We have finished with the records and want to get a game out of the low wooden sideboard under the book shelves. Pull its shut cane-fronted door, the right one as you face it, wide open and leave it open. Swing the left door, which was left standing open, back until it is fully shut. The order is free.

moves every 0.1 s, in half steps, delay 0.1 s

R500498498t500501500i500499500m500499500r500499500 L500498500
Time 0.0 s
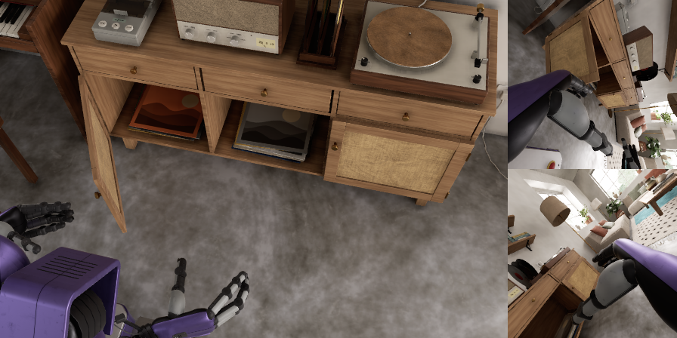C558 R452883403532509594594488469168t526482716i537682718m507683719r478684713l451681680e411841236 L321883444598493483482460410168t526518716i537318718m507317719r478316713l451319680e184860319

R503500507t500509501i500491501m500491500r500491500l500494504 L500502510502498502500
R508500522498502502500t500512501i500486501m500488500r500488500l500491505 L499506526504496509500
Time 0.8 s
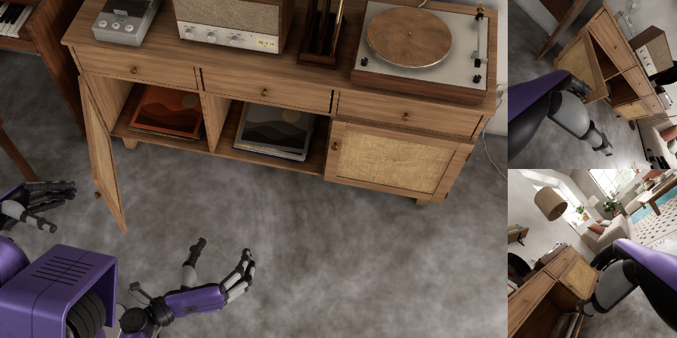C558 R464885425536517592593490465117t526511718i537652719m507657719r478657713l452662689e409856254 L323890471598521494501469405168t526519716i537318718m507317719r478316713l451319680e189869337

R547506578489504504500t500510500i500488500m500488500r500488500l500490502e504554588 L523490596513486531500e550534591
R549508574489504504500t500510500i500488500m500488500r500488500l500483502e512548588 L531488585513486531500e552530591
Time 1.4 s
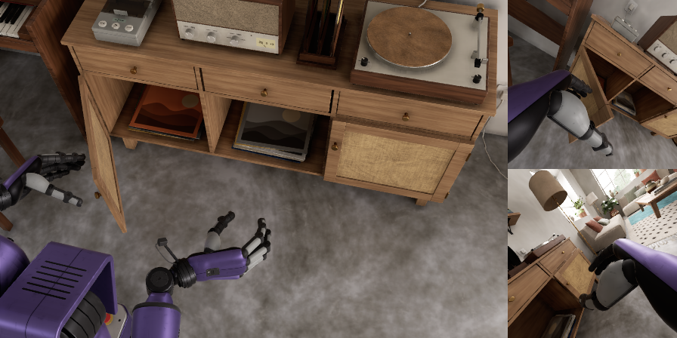C558 R481889451538528588592489463076t526530718i537629719m507633719r478634713l452644691e414869280 L336891493587548510519485403168t526519716i537317718m507317719r478316713l451319680e202876359

R561510568489500502500t500509500i500495500m500490500r500495500l500489500 L572512515517504507500e509504583
R561512564487500502500t500508500i500497500m500495500r500495500l500490500 L580518521519510506500e512504592
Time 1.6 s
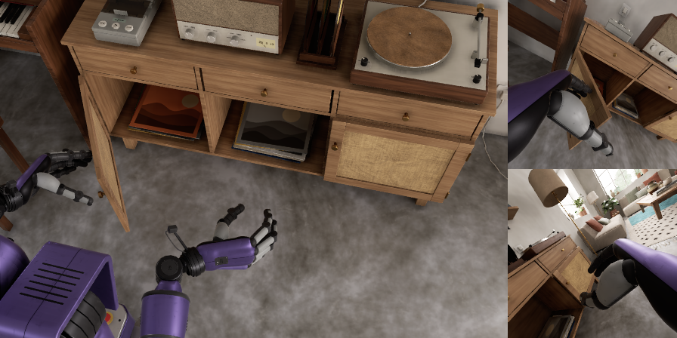C558 R486890457538530587592488464066t526534718i537625719m507628719r478628713l452637691e416870284 L342892495586550512519491402168t526519716i537317718m507317719r478316713l451319680e203876361

R564512563488500500500t500501500i500497500m500499500r500497500l500492500 L586518532521512506500e533504585
R566512563488500500500t501510498i500492499m500497499 L586518540521512506500
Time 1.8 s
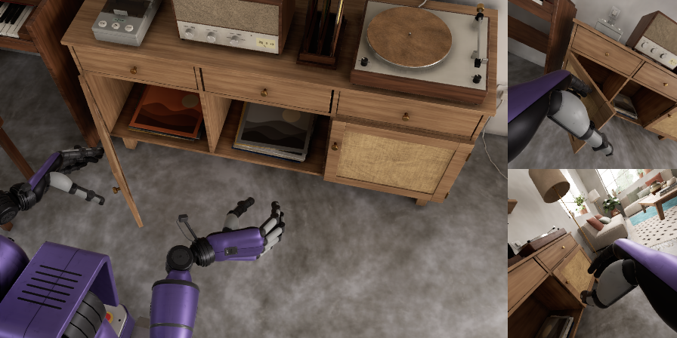C558 R493892465538534586593487464059t526539718i537624719m507624719r478626713l452631691e420872292 L351894499585551513515499401168t526519716i537317718m507317719r478316713l451319680e205877369

R568514561488500500500t500501500i500499500m500499500 L585514548523512506500
R566514561488498500500t500510498i500496499m500496499 L582514554523512508500
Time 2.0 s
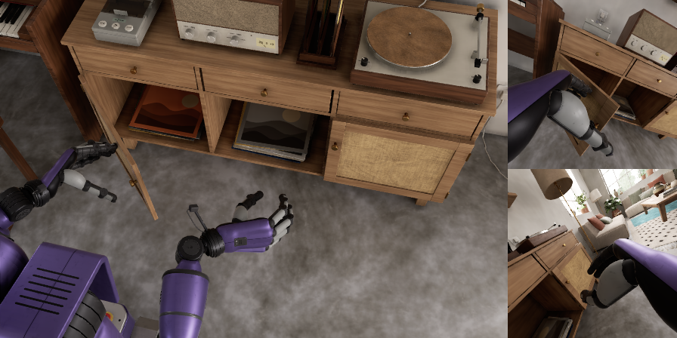C558 R503895474538537585593485465051t527543717i537618719m507623719r478624713l452628691e427873304 L364897506584552513508511401168t526519716i537317718m507317719r478316713l451319680e213877382

R564512561488498500500t499497501i500505500m500501500 L576512561521510508500
R566512561488500500500 L575508567521510508500
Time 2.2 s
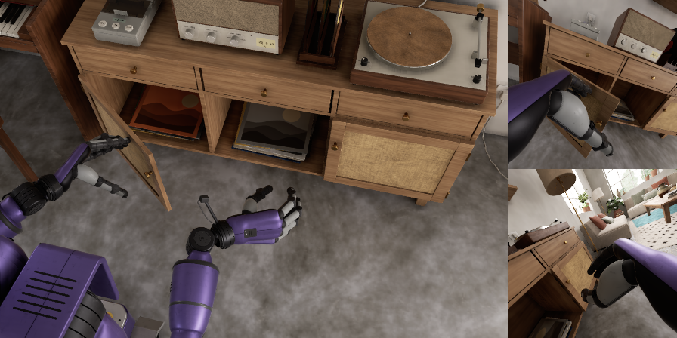C558 R510897481537540584593483467049t527545716i537619719m507622719r478624713l452628691e431873312 L373899513584553513503520402168t526519716i537317718m507317719r478316713l451319680e219876391

R566514561488498500500i500504501 L570506572523510508500
R566514561488498500500 L568502574521508508500e564474593
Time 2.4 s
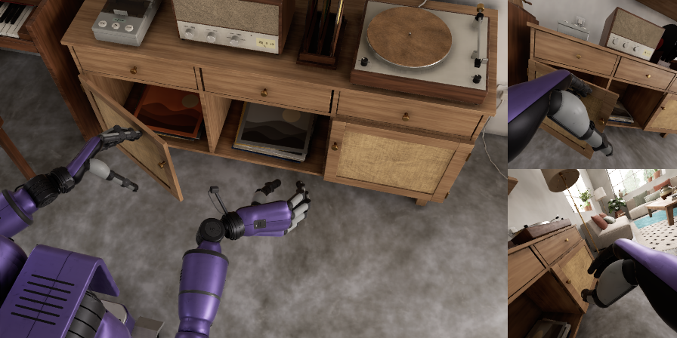C558 R517899488537543582593482468056t526541717i537623719m507623719r478624713l452628691e436872320 L381900521583555513497529404168t526519716i537317718m507317719r478316713l451319680e224874402

R568512559488500500500 L564500573521508508500
R566512561487500502500e544478590 L560498572519508510500
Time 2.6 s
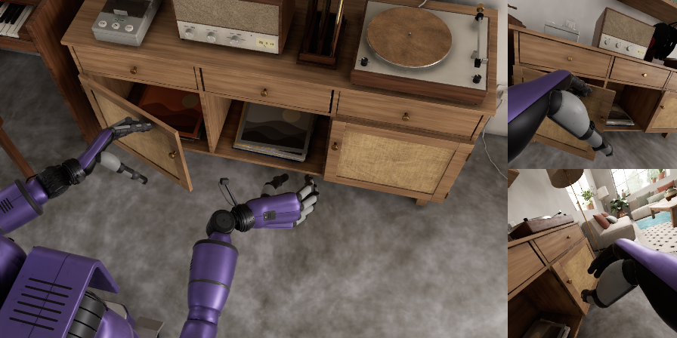C558 R525901496536546581593480469056t526541718i537623720m507623719r478624713l452628691e440870328 L389901529582556514491536407168t526519716i537317718m507317719r478316713l451319680e230870413

R566512561487498502500 L552498569517506509500
R566512559488498500500 L545496563517504507500
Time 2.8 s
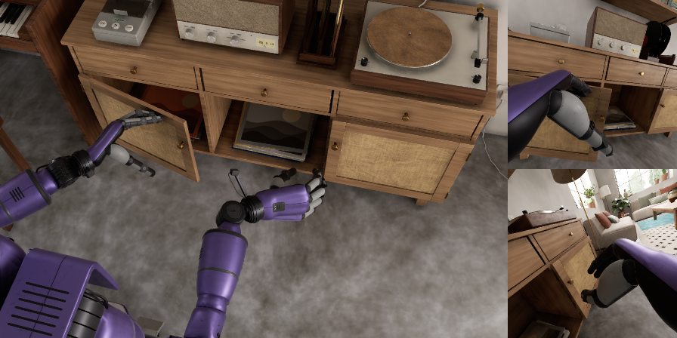C558 R532903503536549579593479471056t526541718i537623720m507623719r478624713l452628691e445868337 L395901537581557514486542410168t526519716i537317718m507317719r478316713l451319680e235865423

R566512559488498500500 L537500554515504507500
R566512561490498500500 L529500544511502506500
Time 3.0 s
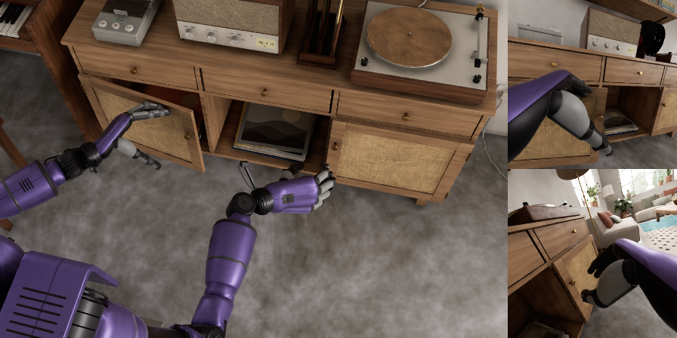C558 R538905508535551578594478472056t526541718i537623720m507623719r478624713l452628691e447866341 L399901542580558515483546413168t526519716i537317718m507317719r478316713l451319680e238863426

R563510556490500500500 L523498539509500504500
R554508547489500502500 L518498534508500503500
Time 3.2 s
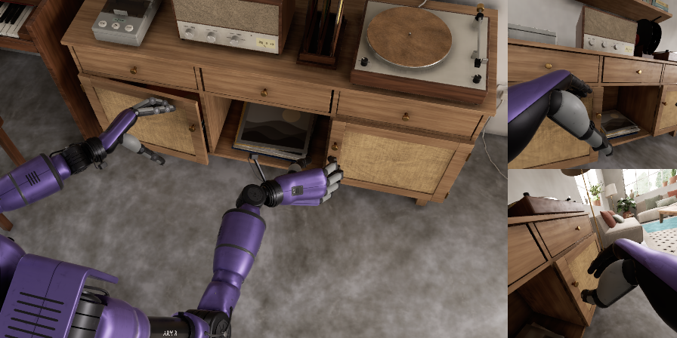C558 R547907517534554577594477474056t526541718i537623720m507624719r478624713l452628691e452861355 L403902548579559516480550416168t526519716i537317718m507317719r478316713l451319680e244858433

R540504536490500500500 L515500529508502503500
R530502524 L513500527506500503500
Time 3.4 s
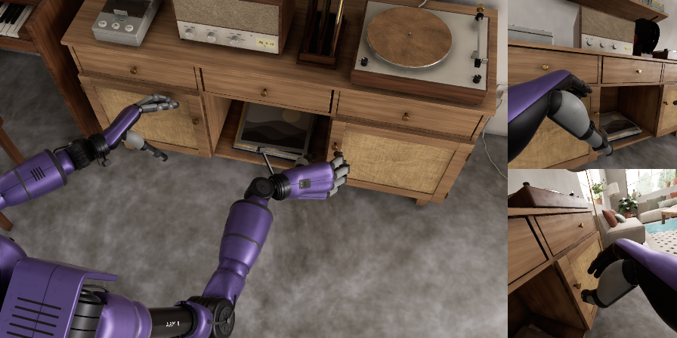C558 R552908522533557575594476476056t526541718i537623720m507624719r478624713l452628691e454858361 L405902552579559516478552418168t526519716i537317718m507317719r478316713l451319680e248855437

R517500509496502501500 L507500518504498503500
R506498499 L501498504502498502500
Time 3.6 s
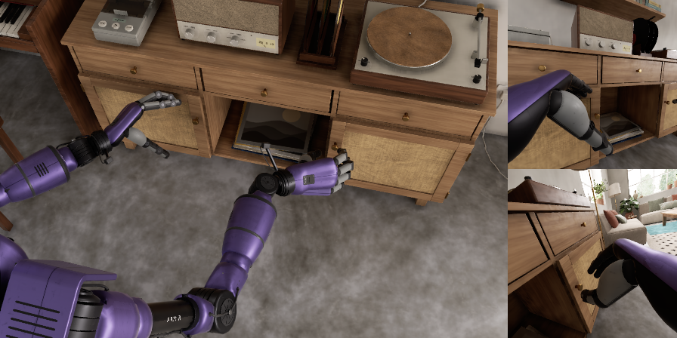C558 R554909524533558574594476476056t526541718i537623720m507624719r478624713l452628691e455856364 L406902554579559516477553419168t526519716i537317718m507317719r478317713l451319680e250854439

L498496500
hold
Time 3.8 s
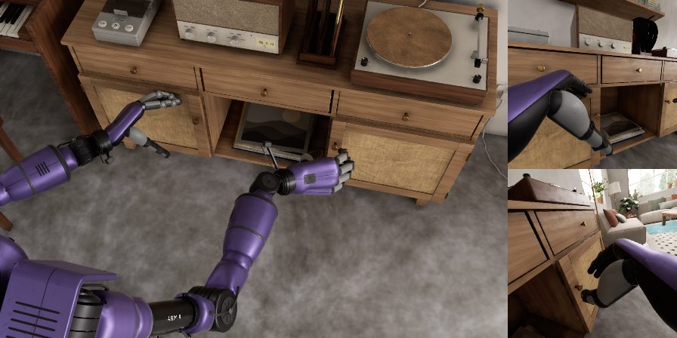C558 R554908524533558574594476476056t526541718i537623720m507624719r478624713l452628691e455856364 L406902554578560517477554419168t526519716i537317718m507317719r478317713l451319680e250854438

R500500498
Lr499498500
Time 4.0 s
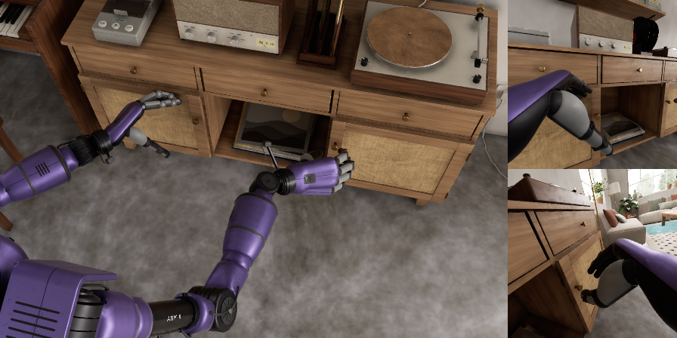C558 R554909524534558574594476476056t526541718i537623720m507624719r478624713l452628691e455856364 L406902554578560517477554419168t526519716i537317718m507317719r479317713l451319680e250854438

hold
R499494496 L498496500
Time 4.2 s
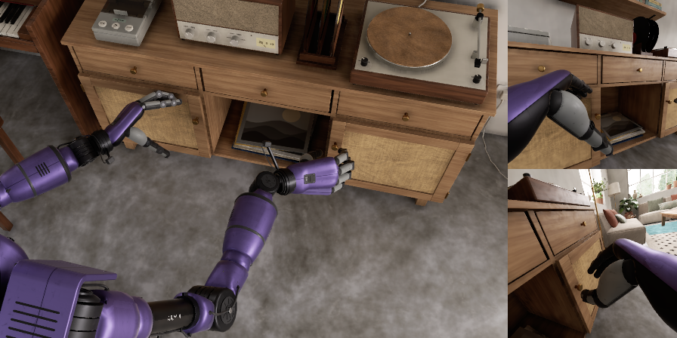C558 R554909524534558574594476476056t526541718i537623720m507624719r478624713l452628691e455856364 L406902554578560517477554419168t526518716i537317718m507317719r478317713l451319680e250854438

hold
Lr499497499
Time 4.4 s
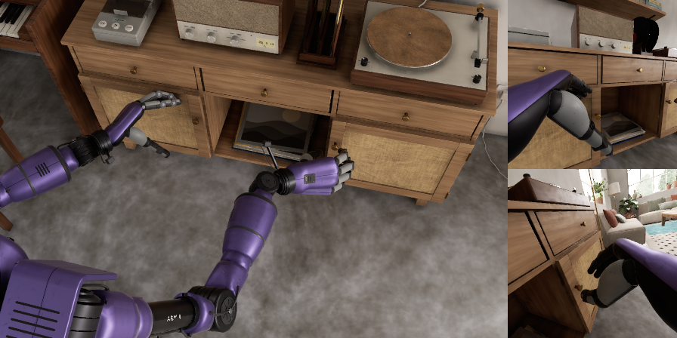C558 R554908523534558574594476476056t526541718i537623720m507624719r478624713l452628691e454857364 L406902555578560517477554419168t526518716i537317718m507317719r478317713l451319680e250854438

hold
hold
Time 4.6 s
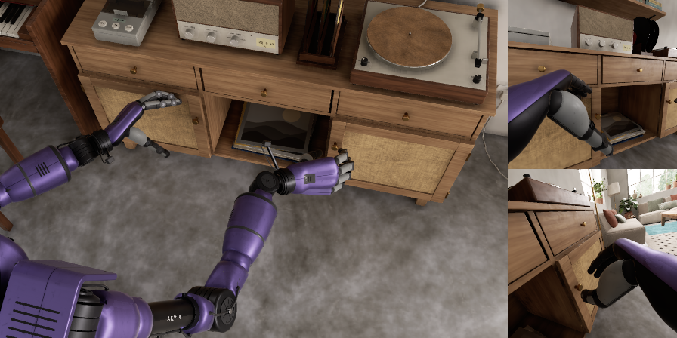C558 R554909523534558574594476476056t526541718i537623720m507624719r478624713l452628691e455857364 L406902555578560517477554419168t526519716i537317718m507317719r478317713l451319680e250854438

R506506511t500505500i500494500m500496501r500495500l500496500 L489490484r499496499
R512518525 L478484467
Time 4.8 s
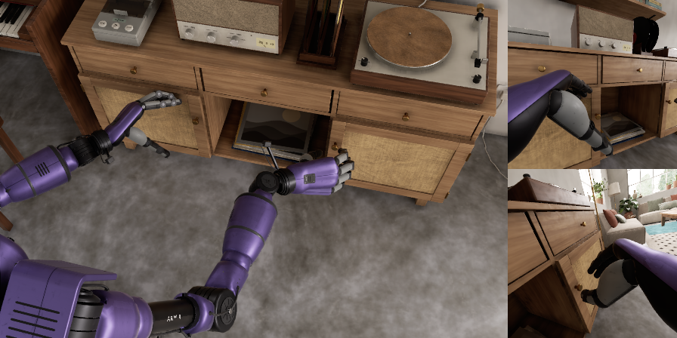C558 R555909525534558574594476476055t526541718i537622720m507623719r478623713l452627691e455856366 L405901553578560517477553419168t526519716i537317718m507317719r478315713l451319680e248855437

R514524533t500505500i500494500m500496500r500495500l500495500 L467478447r500500499
R514528535t500504500i500494500m500494500r500495500l500495500 L461474434r501502500
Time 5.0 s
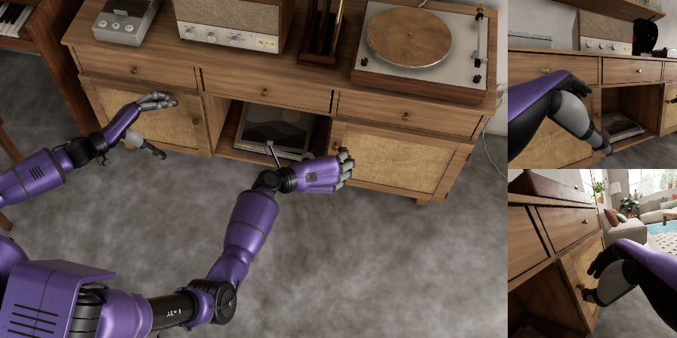C558 R557913529534558574594476476047t526546718i537617720m507620720r478619713l452624691e454853372 L401899548578560518478553418168t526519716i537317718m507317719r478314712l451319680e242859433

R512524535t500503500i500494500m500494500r500495500l500495500 L460472428
R509520530t500503500i500494500m500495500r500495500l500495500 L466476431
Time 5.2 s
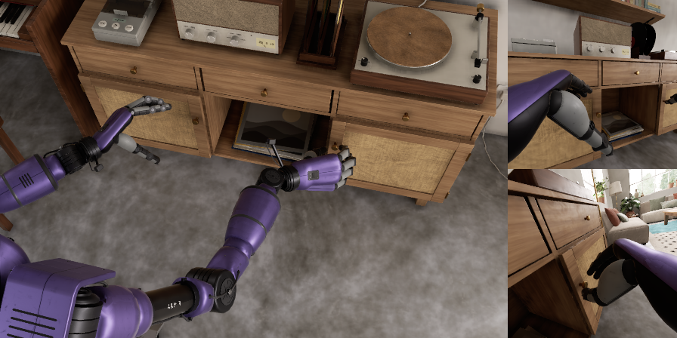C558 R558916532533557575594476477043t526547718i537614720m507617719r478617713l452621691e454851376 L397896543577561519479553418168t526519716i537317718m507317719r478315712l451319680e238861430

R509514520t500504500i500494500m500494500r500495500l500494500 L476482445
R504510513t500504500i500494500m500494500r500495500l500494500 L485488461
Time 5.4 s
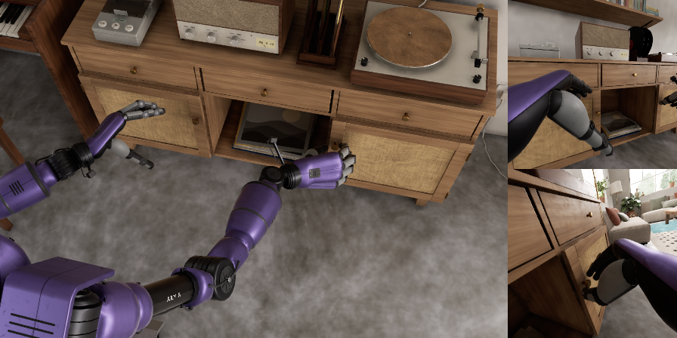C558 R560919536534557575594476476036t526549718i537610720m507613719r478613713l452617692e454846385 L392894535577560520479554418168t526519716i537317718m507317719r478316712l451319680e229866423

R499502506t500504500i500494500r500495500l500494500 L496494479
Rt500504500i500494500m500494500r500495500l500494500
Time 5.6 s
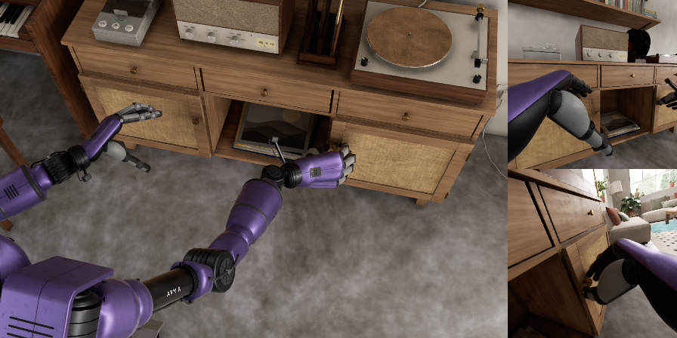C558 R560920537534558574594476476030t526552718i536606720m507609720r478610713l452613691e454844388 L391893532578560519479554418168t526519716i537317718m507317719r478316712l451319680e227866422

Rt500504500i500494500m500494500r500495500l500494500
R496496499t500505500i500493500m500494500r500495500l500494500
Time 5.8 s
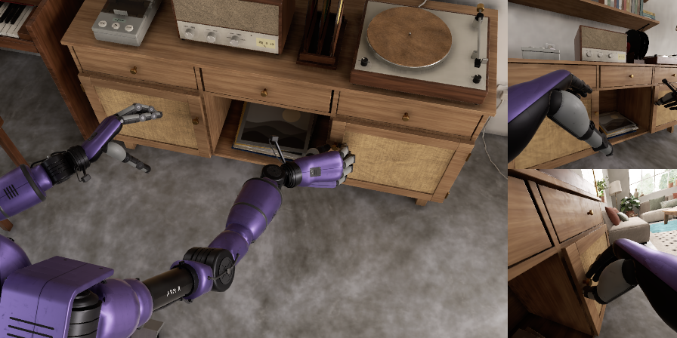C558 R560919537534558574594476475024t527554718i536603720m507605720r478607713l451609692e454844388 L392893532578560518478554419168t526519716i537317718m507317719r478316712l451319680e227866423

R494496499500500500500t500505500i500499499m500494499r500495500l500494500
R494496501t499500500m500494500r500495500l500494500
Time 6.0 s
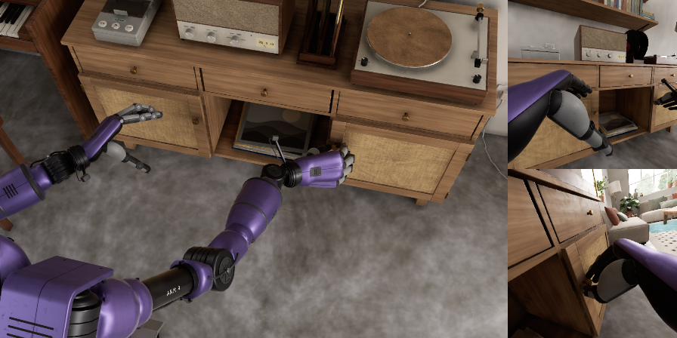C558 R561919537534558574594476475020t527556718i536602721m507602719r478604713l451606692e454844388 L391893532578560518478554419168t526519716i537317718m507317719r478316712l451319680e226865423

Rm500495500r500495500l500494500
Rt500499500m500495500r500495500l501494500
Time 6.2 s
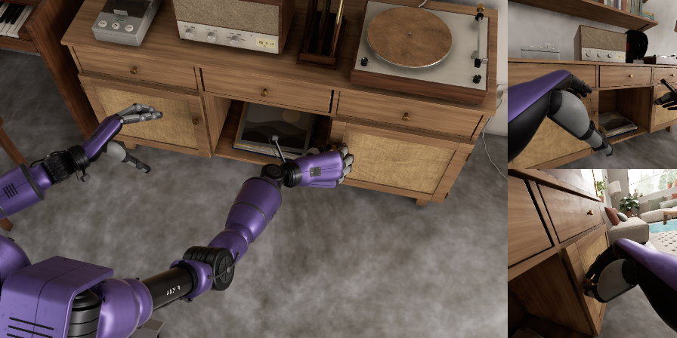C558 R561920537535558574594476475019t526556718i536603719m507598720r478600713l451602692e453844389 L391893532578560517477553419168t526519716i537317718m507317719r478316712l451319680e226865424

Rm500495500r500495500l501494500
Rm500495500r500495500
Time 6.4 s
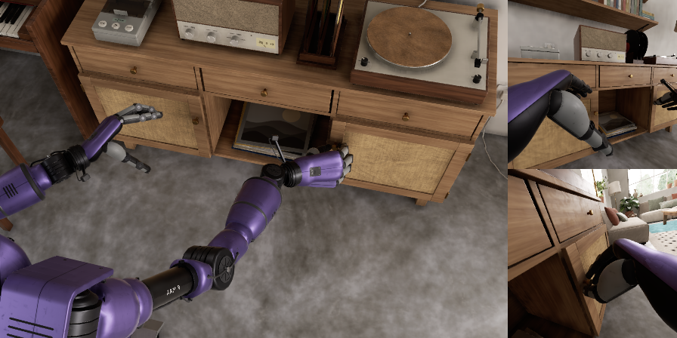C558 R561920537535558574594476475018t526555718i536603719m507596720r478597713l452598692e453844389 L392893532578560517477553419168t526519716i537317718m507317719r478316712l451319680e226865424

Rt501508498i500497499m500499499r500497500l500500499
Rt502520494i500491497m500497497r500499500
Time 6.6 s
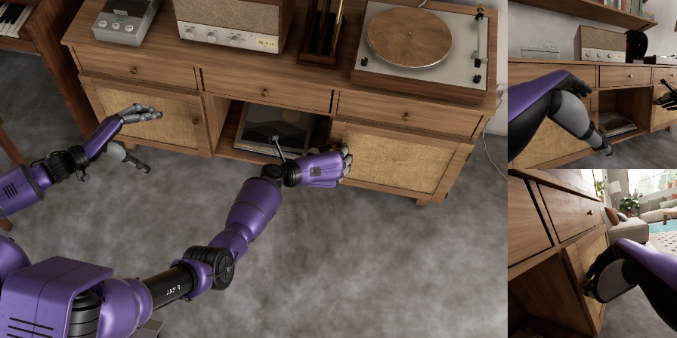C558 R561920537535558574594476475017t526556718i536603719m507595720r478595713l452596691e453844389 L392893532578560517477553419168t526519716i537317718m507317719r478316712l451319680e226865424

Rt503531490i500485495m500494496
R493494493500498500500t503532490i499484495m501492496
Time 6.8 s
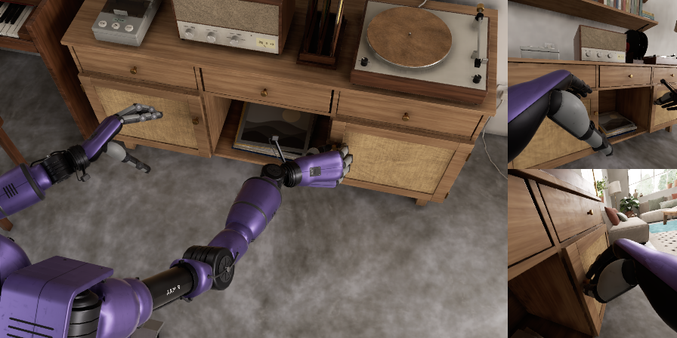C558 R560920537535558574594476475014t527559717i537603719m507594718r478595713l452598691e453844389 L392893532578560517477553419168t526519716i537317718m507317719r478316712l451319680e226865424

R495494485500496500500i499483494
R496494469500492500500t502530490i499480493m501493497r500499500l500499500
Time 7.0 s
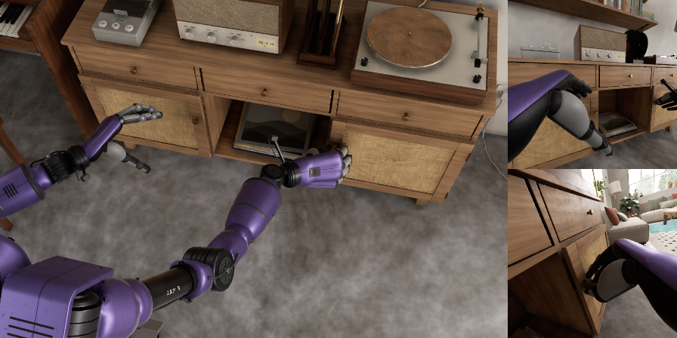C558 R560920536534558574594476476012t527561717i537604720m507594718r478595713l452598691e453845387 L392893532578560517477553419168t526519716i537317718m507317719r478316712l451319680e226865424

R497494451500488500500t502530490i499479493m500492497r500498500e526522438
R497494428500482500500l500498500e551524400
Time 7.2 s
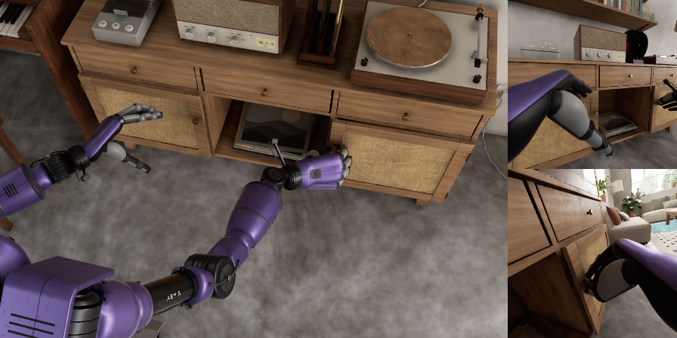C558 R559920532531559574595476479011t528560717i538603720m507592718r478594713l452597691e456849378 L392893532578560517477553419168t526519716i537317718m507317719r478316712l451319680e226865424

R498496414500478500500e561518381
R501496405502474500500e560510373
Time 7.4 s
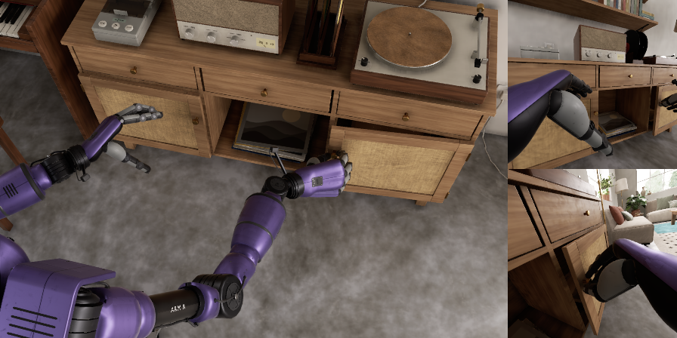C558 R558920525528560575596476484010t527560717i538603720m507591718r478593713l452596691e459851371 L392893532578560517477553419168t526519716i537317718m507317719r478316712l451319680e226865424

R506498399502470500500
R510496400500470500500t502531489m501496498
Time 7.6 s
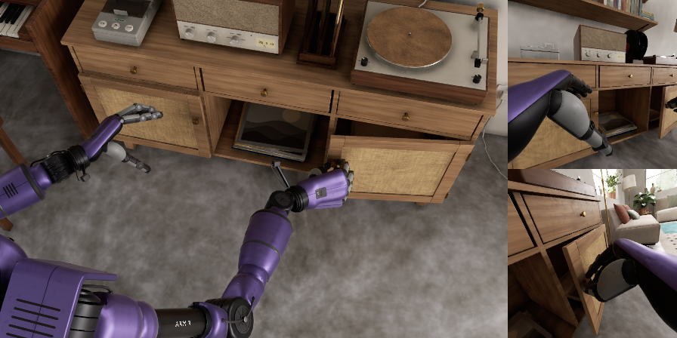C558 R558920512519560578597476494010t527560717i538603720m507590718r478593713l452596691e469852347 L392893532578560517477553419168t526519716i537317718m507317719r478316712l451319680e226865424

R513496407500474500500
R516496415500476500500
